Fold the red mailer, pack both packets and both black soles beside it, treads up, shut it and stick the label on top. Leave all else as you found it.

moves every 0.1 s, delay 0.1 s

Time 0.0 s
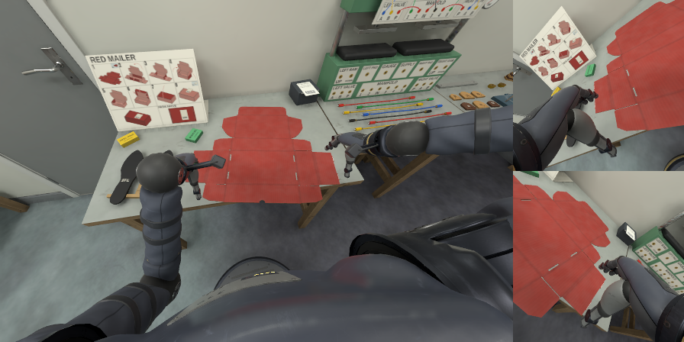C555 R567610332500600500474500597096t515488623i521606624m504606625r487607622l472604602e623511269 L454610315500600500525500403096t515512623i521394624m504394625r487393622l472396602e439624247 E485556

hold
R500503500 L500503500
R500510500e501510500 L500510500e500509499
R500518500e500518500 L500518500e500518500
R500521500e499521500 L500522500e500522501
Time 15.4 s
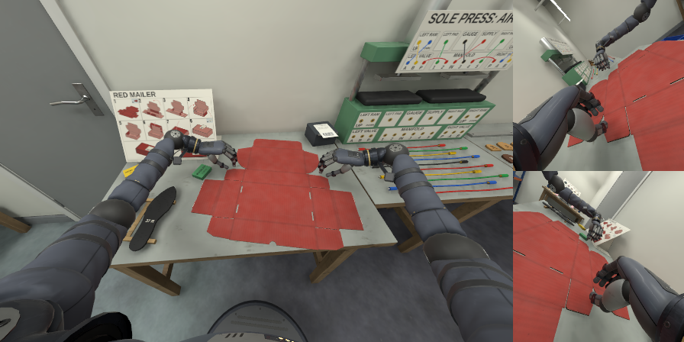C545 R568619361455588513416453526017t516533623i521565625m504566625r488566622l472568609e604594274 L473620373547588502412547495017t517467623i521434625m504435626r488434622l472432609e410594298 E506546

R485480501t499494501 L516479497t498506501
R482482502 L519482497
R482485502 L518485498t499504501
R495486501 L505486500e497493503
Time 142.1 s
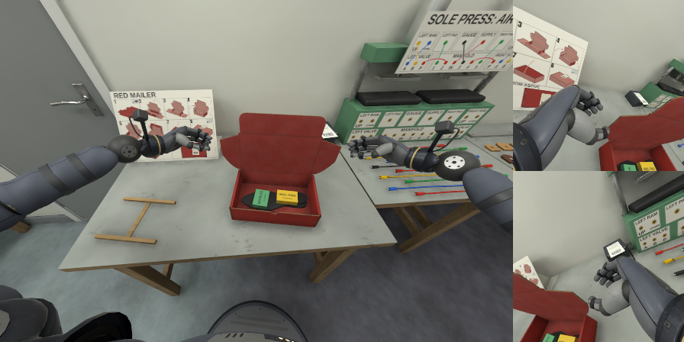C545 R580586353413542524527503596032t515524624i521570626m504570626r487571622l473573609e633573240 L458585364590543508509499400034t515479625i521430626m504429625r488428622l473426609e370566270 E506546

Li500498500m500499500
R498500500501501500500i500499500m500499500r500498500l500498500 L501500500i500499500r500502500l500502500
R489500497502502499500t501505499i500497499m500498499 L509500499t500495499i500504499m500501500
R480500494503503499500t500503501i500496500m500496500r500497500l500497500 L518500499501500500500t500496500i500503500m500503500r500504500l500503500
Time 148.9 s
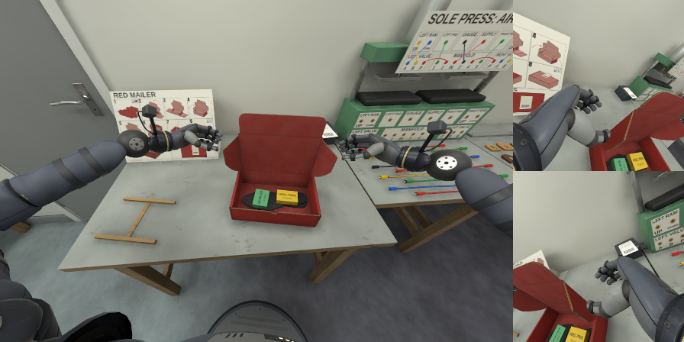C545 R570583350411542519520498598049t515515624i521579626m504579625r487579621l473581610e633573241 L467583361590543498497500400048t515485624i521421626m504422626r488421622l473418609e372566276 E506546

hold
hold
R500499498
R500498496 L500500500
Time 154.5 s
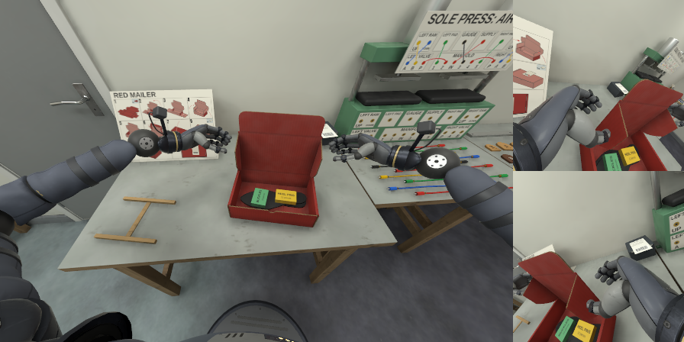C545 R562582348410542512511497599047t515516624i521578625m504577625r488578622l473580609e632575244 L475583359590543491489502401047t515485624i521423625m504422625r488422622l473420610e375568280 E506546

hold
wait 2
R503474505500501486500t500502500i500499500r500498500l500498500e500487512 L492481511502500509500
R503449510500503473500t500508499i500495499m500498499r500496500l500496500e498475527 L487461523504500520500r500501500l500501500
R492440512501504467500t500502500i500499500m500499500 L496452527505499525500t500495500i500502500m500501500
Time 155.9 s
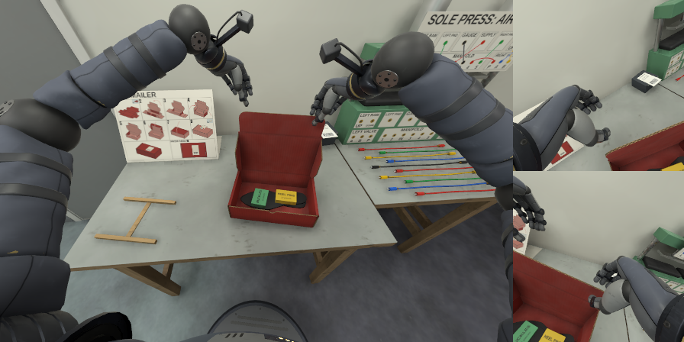C545 R540557355475595519514484598027t515526624i521567626m504570625r488567622l473569609e611552285 L496552376532595504488508401044t515482624i521424625m504422625r488423622l473421610e412536311 E506546

R484509501503500496500t500504500i500494500m500495500r500494500l500496500 L556510497505499523500e572477509
R492507500t499504500i500494500m500495500r500494500l500496500 L536506497503500514500
Rt499504500i500494500m500495500r500494500l500496500 L513503498501500505500
Rt500505500i500494500m500495500r500494500l500496500 L499501500
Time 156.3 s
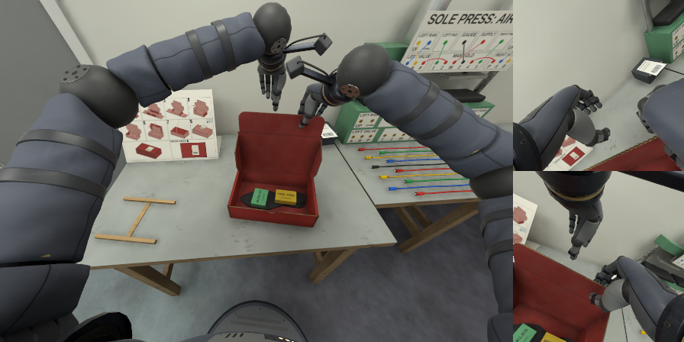C545 R533560356483596522514480597016t515531624i521560626m504563625r488560622l473564609e605551290 L516555375502599510486510402043t515482624i521424625m504424625r488423622l473421610e438527315 E506546

R497499500500500500500t500505500i500494500m500495500r500494500l500496500
Rt500505500i500494500m500495500r500494500l500496500
Rt500505500m500495500l500496500
R501500499t500501500m500495500l500496500
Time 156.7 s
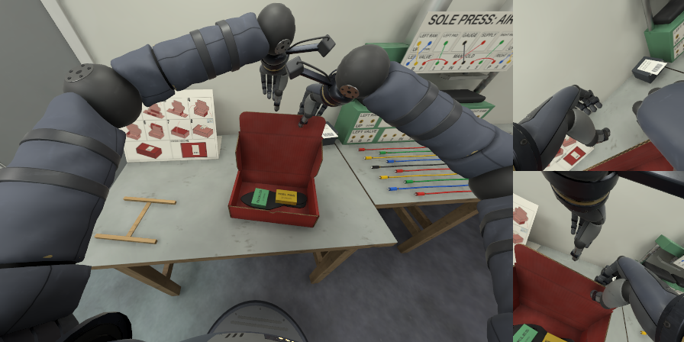C545 R533560356483596522514480597004t515537625i521554626m504557625r488553622l473559609e606551289 L516555375501599510486510401043t515482624i521424625m504424625r488423622l473421610e440527315 E506546

Rt500504498i500495498m500499499r500498499l500494500
Rt501515494i499489496m500498498r500497499l500493500
Rt502525489i499485494m500496497r501496498
Rt503529487i498483493m500495497r501496498l501498500
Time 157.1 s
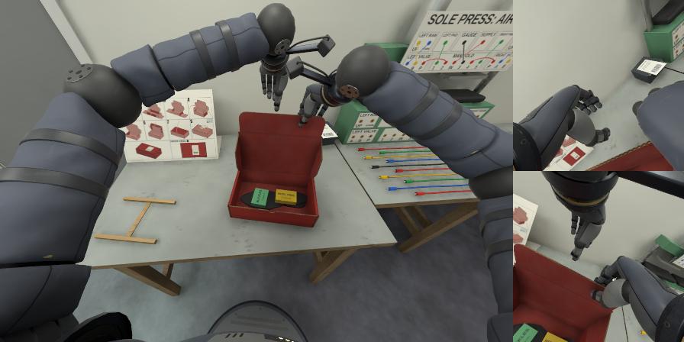C545 R533560356482596522514480597000t515537624i521551626m504553624r487551622l472552609e605551289 L516555375502599510486510401043t515482624i521424625m504424625r488423622l473421610e439527315 E506546

R500500500501500500500l501498499 L500500499
R499501497507500499500m501497499 L499501493497500501500
R499502494514500498500r500498499 L497503487494500501500
R499502492518500498500 L498503483492500501500
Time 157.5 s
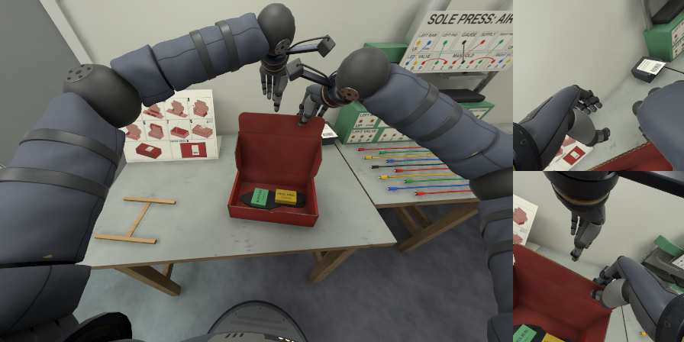C545 R532560356483595525513477596000t516537624i525550626m504551623r488550621l473551609e606552289 L516555374501600508486508401043t515482624i521424625m504424625r488423622l473421610e439527315 E506546

R499503492518500498500e510508491 L498504483492500501500
R499504493518500498500 L498505484492500501500
R499505493519500498500 L497506485492500501500
R499507491519500498500 L498507485492500501500
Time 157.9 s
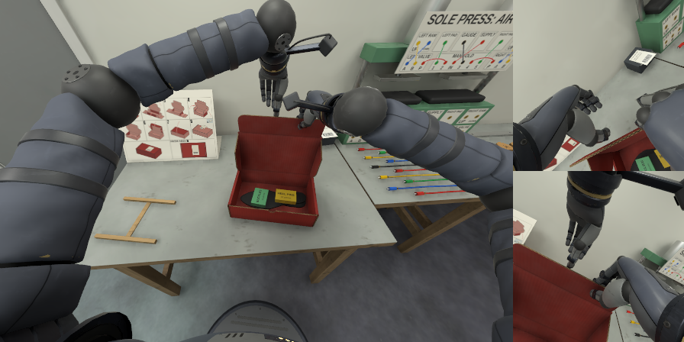C545 R532561353486586549512453587000t516537625i525550626m505550623r488550621l473551609e610555285 L515557367500600497486497401043t515482624i521424625m504424625r488423622l473421610e438527315 E506546

R498509490518500498500i494484492l501499500 L498509486491500501500
R498511489518500497500 L498511488490500501500
R499513490519501497500e505520492 L499514490490500502500
R499517491518501498500e503521492 L499517491490500502500
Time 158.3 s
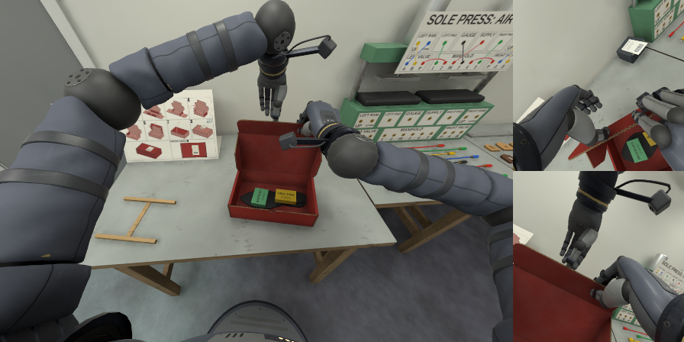C545 R531562349489571570509431572000t516538624i523551626m505551624r487551621l473552610e612563283 L514560360498599484486484402040t515480624i521424625m504424625r488423622l473421610e438529316 E506546

R500522493517500498500i497482492r501496499l501496498 L499519492489500502500t499505501
R500526495517500498500 L500521494489501502500t499507501
R500527497517501498500 L501522497490501501500t499509501
R501528499517501498500m500496498r501495498l501499500 L500522499490500501500t499510501e505508502
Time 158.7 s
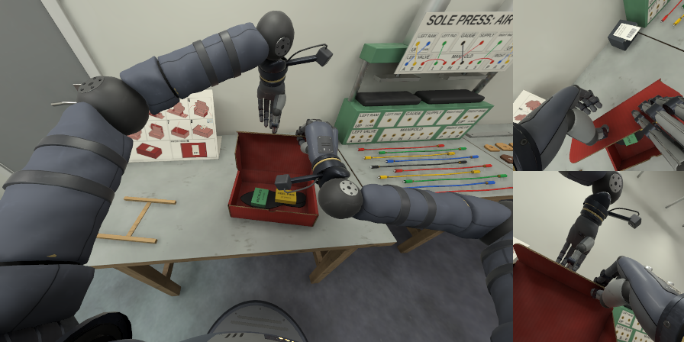C545 R531567345491550586506414551000t516539624i522551626m505552624r488551622l473551609e614572279 L514567356496595470487469406037t516477623i521424625m504424625r488423622l473421610e440532317 E506546

R501527501516500498500t502521491i498487494m500497498r500496498 L500520499491500501500t499508501
R501521501510500499500t501508497i499495498m500499499r500498499l500501500 L500513501494500501500
R501514501t500499500i500501500m500499500r500499500l499501500 L501507501t500498500r500503500l500501500
R501510502t500498500i499501500m500501500r501501500l500502500 L501504502t501491499i500503500m500502500r500506500l500505500
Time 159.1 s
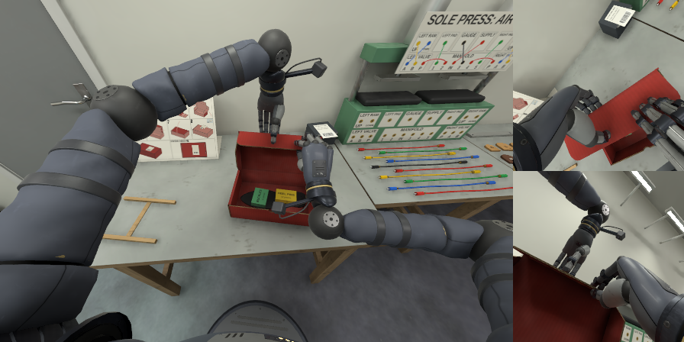C545 R531573344493529596504404529000t516538624i523552626m505554624r487553623l474551609e613581275 L513574355494591458487458410048t514487625i521423625m504424625r488423622l473421610e442536318 E506546

Rm500499500r501499499 L500503502t501484498i500507500m500503500
R500506502t500499499i500501499m500501499r500501499l500503500 L500503501499500500500t501482497i500509499m500504499r500503499
R500505501t500497499i500504499m500503499r500504500l499505500 L500503501t500504500i500498500m500499500r500496499l500496500
Rt500492500i500514500m500509500r500515501l499509500 L500504501t500508501m500498501r500495499
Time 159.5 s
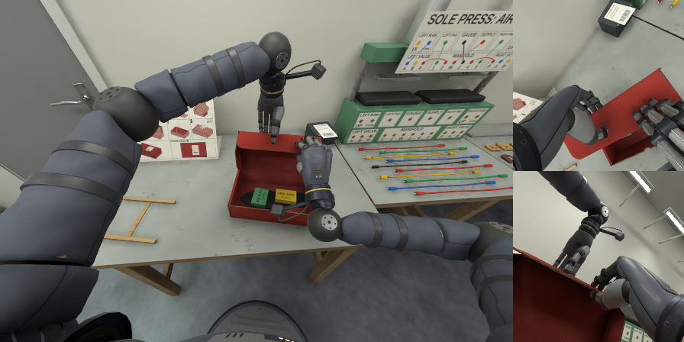C545 R531575343493529595504404529005t515534624i522554626m505555624r488555622l474553609e613582275 L514575355494590457487457411034t515476624i521427625m504426625r488428622l473426610e442536318 E506546

R501503500t500495500i500511499m500508501r501506499l499509500e502497500 L500505501t500509501i500496500m500497501
R503504493498498501500t500495500i499509499m500512501r500509498l499511500e506496495 L500505501i500499500m500499500r500499500
R506505485496496502500i499503500m499510501r500503499l500509500e512496488 L500505501499500500500
R508506482495496502500t500497500i499502500m499504500r499504500l500507500e515496484 L500504500t500497500
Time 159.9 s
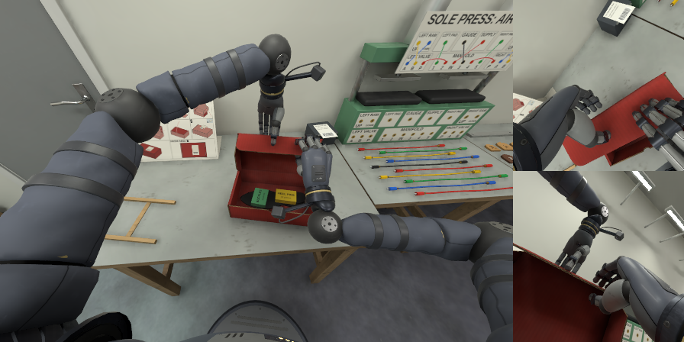C545 R531577342492531595504405531023t515529624i522566625m505566625r488565622l472564609e614581273 L514576355494590457487456411049t515488625i521424625m504424625r488423621l473422610e443537318 E506546

R513506482495495503500m500499500e519493478 L500504500t500494500
R529504486494494504500t500498501i500501500e532481462 L499505501t501493500
R545502489493492504500e542468443 L499506501500500501500t501491500
R554500492493492505500m500499500e542460432 L500505501t501490499
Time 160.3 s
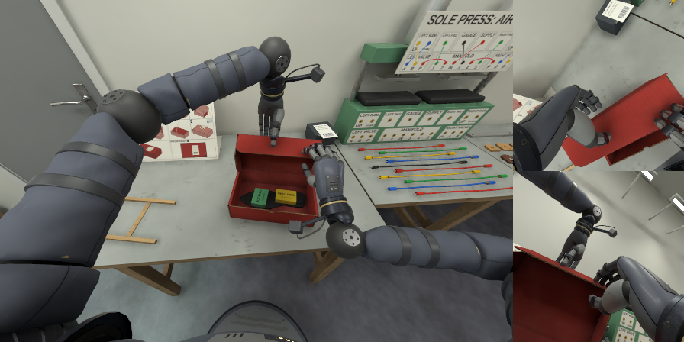C545 R538579334483537591506408539028t515526624i521568625m504570625r487570622l472571609e623577263 L514577355494589455487455412050t515489625i521424625m504424625r488423621l473422610e443537318 E506546

R556500493493492506500e531459430 L500505501t500489499
R555500495493491506500 L499504501500499500500t501489499
R551500496493492505500 Lt502489499
R532501497495495503500
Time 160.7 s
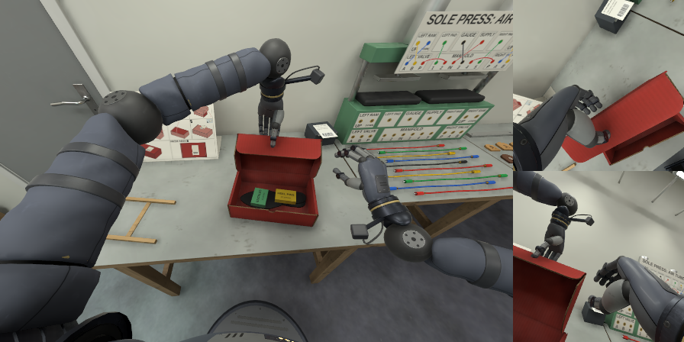C545 R560579331469544584507413548029t515525625i521569625m504569625r487569622l472571609e637560234 L513578355493589455488454412046t514485624i521424625m504424625r488423621l473422610e443538318 E506546

R512501499 Lt501490499
Lt501491500
Lt502492500
L500503502
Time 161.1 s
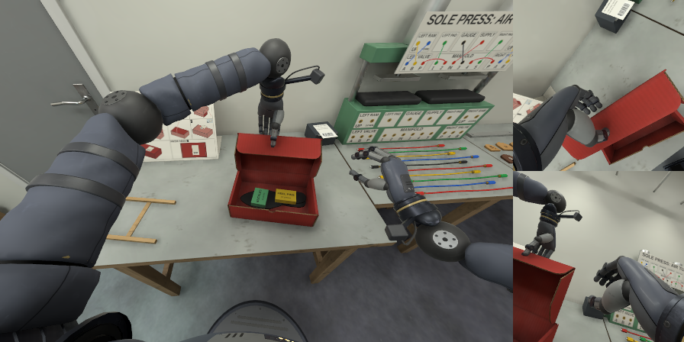C545 R568580329464547581507415553029t515525625i521569625m504569625r487569622l472571609e638555224 L514578355493589455488454412042t515481624i521424625m504424625r488423621l473422610e443538318 E506546

hold
L500503501
R500501502 Lt501495499
hold
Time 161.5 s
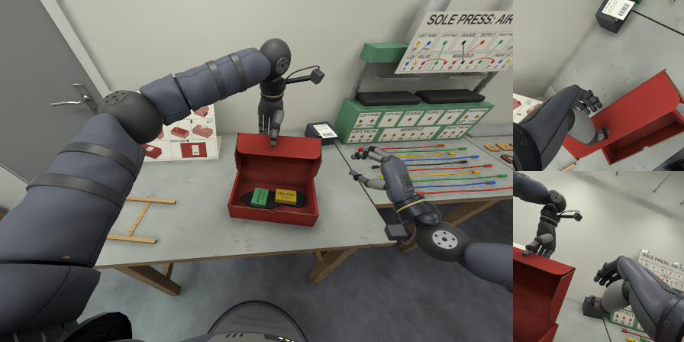C545 R568580329464547581507415552029t515525625i521569625m504569625r487569622l472571609e638555224 L514578355493589455488454412041t515480624i521424625m504424625r488423621l473422610e443538318 E506546

Lt501496500
hold
hold
R508503515495501494500 L498504490508500499500t502496500
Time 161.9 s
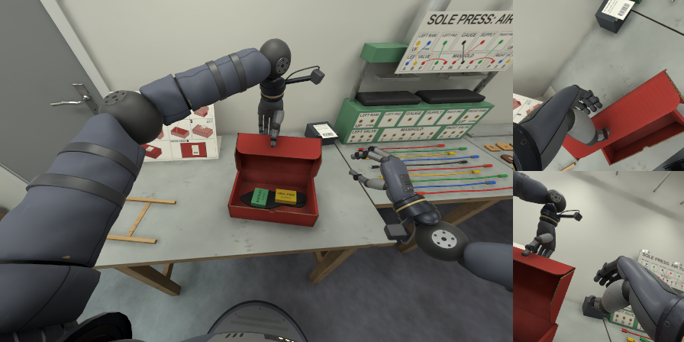C545 R568580330464547581507415552029t515525625i521569625m504569625r487569622l472571609e638556224 L514578355493589455488454412042t515481625i521424625m504424625r488423621l473422610e443538318 E506546

R516506529490502489500 L497506478516500498500
R518506535488502487500 L496508473519499497500
R519508535488502486500 L496509474519499497500
R520511539489501487500 L497511476519500498500
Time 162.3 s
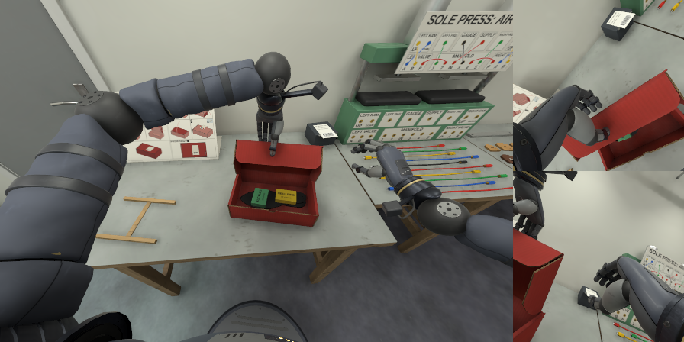C545 R575583341474562574496423564029t515525625i521569625m504569625r487569622l472571609e638556228 L513580347497597475487474404042t515481625i521424625m504424625r488423621l473422610e434538318 E506546

R521514543490500488500 L497514477519500498500t502497499
R520518545493499491500 L497515478519500497500e488499497
R518521545497498494500 L497516478518500497500t501499500e492502499
R516524545500496497500 L497517479518500498500e499505501
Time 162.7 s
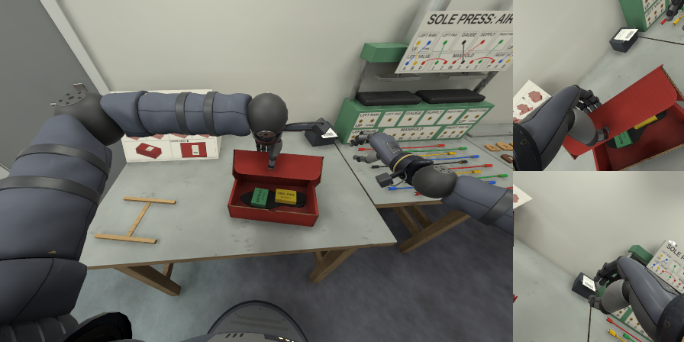C545 R584590358484574565485433573029t515525625i521569625m504569625r487569622l472571609e636556240 L511584338500600502486503401041t516480624i521424625m504424625r488423621l473422610e427537316 E506546

R515526545502495499500 L498519480519500498500e506507502
R514529544503495500500 L498521482519500498500t500499500e510509503
R513529544504496501500 L498521483519500498500t500499500
R510529545505499502500 L498522485519500497500
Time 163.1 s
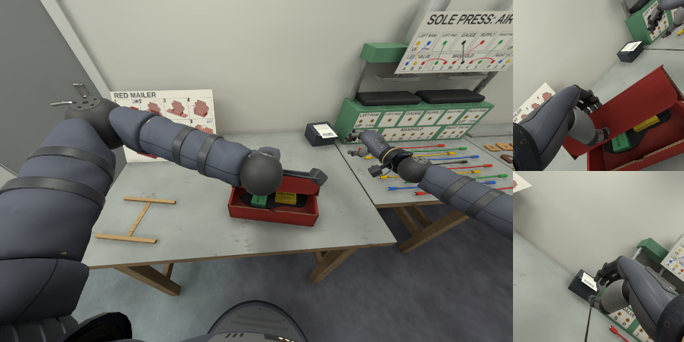C545 R590600377480572566478431569029t515525625i521569625m504569625r487569622l472571609e631567254 L510591331503596529487530405042t516481624i521424625m504424625r488423621l473422610e428540317 E506546

R505529545506503502500 L498523486519500497500t500499500
R498527545509508502500 L498523487519500497500t500499500
R494525542510512502500 L499524488518500498500e533516503
R495519525 L500522490516500498500e548490500
